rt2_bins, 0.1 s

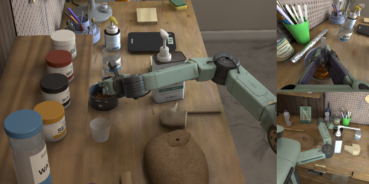R 804 -379 989, 42 -77 -48, -88 -48 1, 8. Base. Camera 760 1036 1980, -5 -81 -59, -100 6 0

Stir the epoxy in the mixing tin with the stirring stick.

0 130 134 128 128 128 128 255 128 128 128
